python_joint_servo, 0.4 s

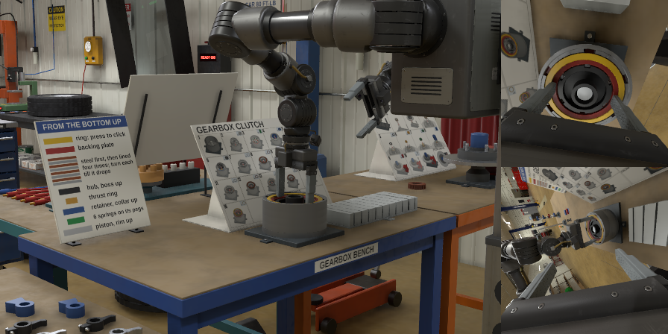R joints 86 55 -101 123 -23 14 -21, 437 -111 1106, 0 87 -50, 0 -50 -87, 110. L joints 92 14 -121 110 -61 -9 86, 440 128 921, 2 1 -100, -99 13 -2, 102. Torso joints 843. Camera -720 1420 1268, 71 -69 -16, -70 -71 0
right.servo_j([1.496, 0.962, -1.769, 2.148, -0.408, 0.245, -0.362])
right.gripper.move(0.110)
left.servo_j([1.601, 0.248, -2.108, 1.919, -1.069, -0.163, 1.495])
left.gripper.move(0.102)
torso.move(0.843)

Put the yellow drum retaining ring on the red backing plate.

right.servo_j([1.501, 0.963, -1.767, 2.151, -0.410, 0.246, -0.357])
left.servo_j([1.607, 0.249, -2.111, 1.924, -1.064, -0.161, 1.496])
left.gripper.move(0.110)
torso.move(0.841)
